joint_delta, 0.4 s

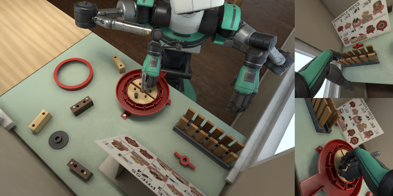R joints 130 55 -95 143 68 -89 79, 427 -118 95, 7 -15 -99, 99 11 5, 22, tips 15 28 124, 24 65 125, 6 65 126, -10 40 63, -21 39 57. L joints 102 51 -45 110 72 -105 42, 531 202 240, 0 -1 -100, -100 10 0, 96, tips 15 12 123, 21 -106 124, 4 -106 125, -13 -107 122, -28 -104 102. Torso joints 131. Base. Camera 975 -90 895, -50 -3 -87, -16 99 6

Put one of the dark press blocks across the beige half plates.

R559510597433641480388525t500487500i500514500m500513500r500500502l500500501 L499500500500500501500500 B500500500
